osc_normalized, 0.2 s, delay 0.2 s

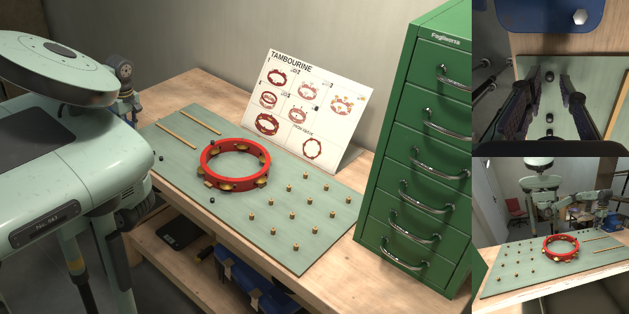R 495 396 46, 1 0 -100, 100 1 1, 26. Base. Camera -160 -754 929, 57 55 -62, 70 -71 1

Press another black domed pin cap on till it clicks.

[-0.001, 0.001, -0.031, 0.000, 0.000, 0.000, 0.57, 0.000, 0.000, 0.000]
